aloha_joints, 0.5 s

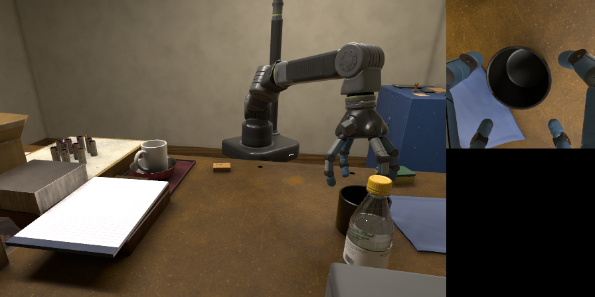R joints -139 -63 -108 39 117 -86 23, 676 -247 128, 24 -9 -97, -86 44 -25, 121, tips 0 -68 147, 69 0 147, 0 69 146, -68 0 147. Camera 979 -807 404, -79 51 -34, 55 84 -1
[-2.420, -1.092, -1.886, 0.675, 2.038, -1.509, 0.397, 0.81, 0.000, -0.068, 0.147, 0.069, 0.000, 0.147, 0.000, 0.069, 0.146, -0.068, 0.000, 0.147]

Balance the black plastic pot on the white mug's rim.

[-2.416, -1.190, -1.893, 0.703, 1.983, -1.415, 0.415, 0.81, 0.000, -0.069, 0.147, 0.069, 0.000, 0.147, 0.000, 0.069, 0.146, -0.069, 0.000, 0.146]
